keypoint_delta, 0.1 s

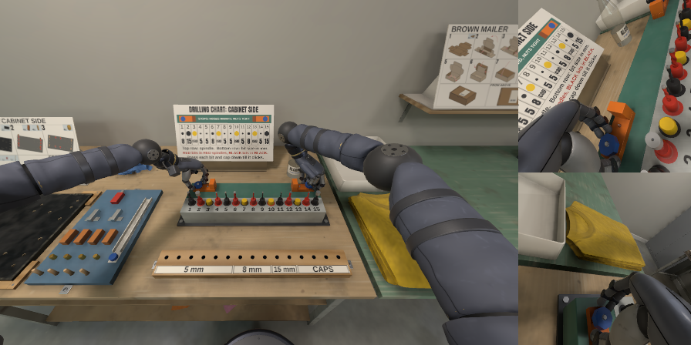R 196 479 477, 1 100 0, 83 -1 -56, 33, tips 14 22 124, 24 70 126, 6 69 125, -10 42 56, -22 42 51. L -236 478 475, 0 100 0, -66 0 -75, 33, tips 16 -23 124, 24 -71 125, 6 -71 125, -10 -43 56, -22 -41 51. Base. Camera 581, 0 66 75, 100 0 0

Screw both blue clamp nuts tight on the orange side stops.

R500500499487500489512500511t501497500i500503500m500505500r500498505l500498505 L501500499510500487491500515t499504500i500498500m500498500r500502504l500502505 B500500500
